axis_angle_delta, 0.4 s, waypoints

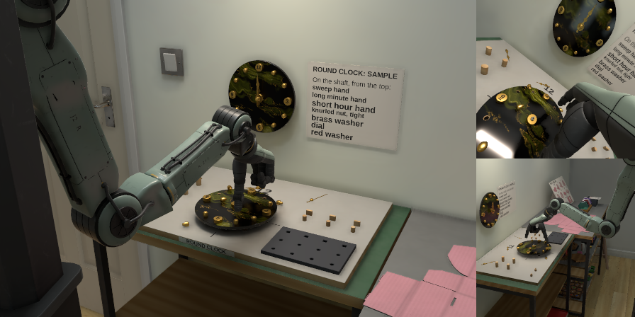R 580 -217 939, 1 0 -100, 97 -26 1, 83, tips 19 -13 147, 20 125 148, 8 52 90, -13 48 80. Base. Camera -572 -467 1517, 90 22 -38, 23 -97 -2

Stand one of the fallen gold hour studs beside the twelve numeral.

position: 0.8 0.6 1.0; rotation: -0.13 -0.40 -0.91 0.3; gripper: 7.4; thumb: 0.0 0.5 0.1; index: -0.1 -1.2 0.2; middle: 0.0 0.0 0.0; ring: 0.0 0.0 0.0
base: 0.0 0.0 0.0
